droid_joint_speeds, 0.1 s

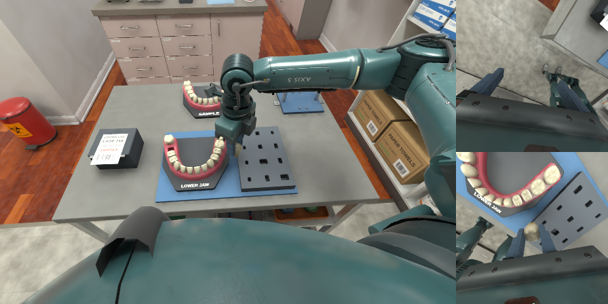R joints 82 43 -93 108 -98 84 27, 427 -163 983, -1 0 -100, 62 -78 0, 28. L joints -3 110 7 107 110 -88 19, 366 443 1153, 0 0 -100, 0 -100 0, 110. Torso joints 486. Base. Head -20 52. Camera 100 -25 1407, 58 -21 -79, -34 -94 0

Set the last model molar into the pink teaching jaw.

[-0.02, -0.65, 0.07, -0.68, 0.03, 0.07, 0.63, 1.00, 0.01, 0.00, 0.00, 0.00, 0.00, 0.00, 0.00, 0.00, 0.000, 0.000, 0.000, 0.00, 0.00, 0.00]
